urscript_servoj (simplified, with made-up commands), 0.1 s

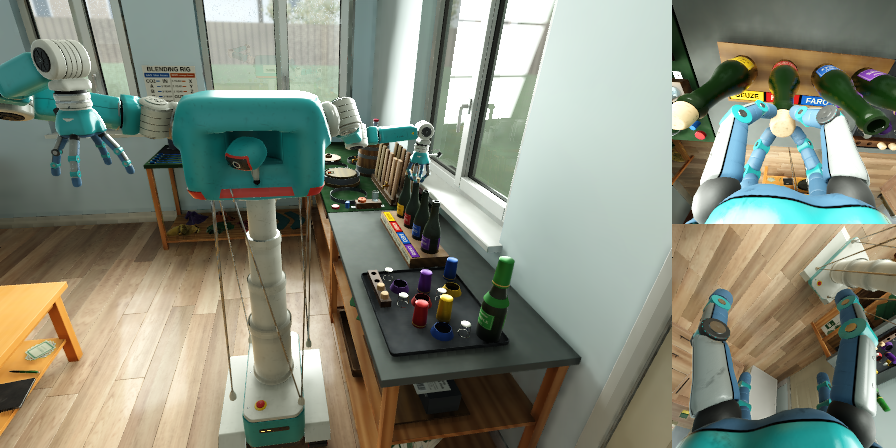R joints 82 81 -52 116 -68 105 148, 366 -317 548, 0 0 -100, 0 100 0, 126, tips 0 -73 123, 72 0 123, 0 72 123, -72 0 123. L joints -62 22 79 84 -116 97 -36, -277 662 274, -1 -1 -100, 64 77 -2, 25, tips 0 17 123, 20 0 123, 0 -21 123, -19 0 123. Torso joints 584. Base. Camera 1176 82 793, -89 14 -44, 14 99 2
right: servoj([1.4383, 1.4166, -0.8991, 2.0298, -1.1837, 1.8381, 2.5887])
right: rq_move(0)
right: set_thumb([0.000, -0.073, 0.123])
right: set_index([0.072, 0.000, 0.123])
right: set_middle([0.000, 0.072, 0.123])
right: set_ring([-0.072, 0.000, 0.123])
left: servoj([-1.0854, 0.3852, 1.3763, 1.4614, -2.0325, 1.6976, -0.6287])
left: rq_move(204)
left: set_thumb([0.000, 0.017, 0.123])
left: set_index([0.020, 0.000, 0.123])
left: set_middle([0.000, -0.021, 0.123])
left: set_ring([-0.019, 0.000, 0.123])
set_torso([0.584])
set_base([0.000, 0.000, 0.0000])

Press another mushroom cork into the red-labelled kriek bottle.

left: servoj([-1.0890, 0.3863, 1.3776, 1.4629, -2.0270, 1.7017, -0.6266])
left: rq_move(188)
left: set_thumb([0.000, 0.023, 0.122])
left: set_index([0.025, 0.000, 0.123])
left: set_middle([0.000, -0.026, 0.122])
left: set_ring([-0.024, 0.000, 0.122])
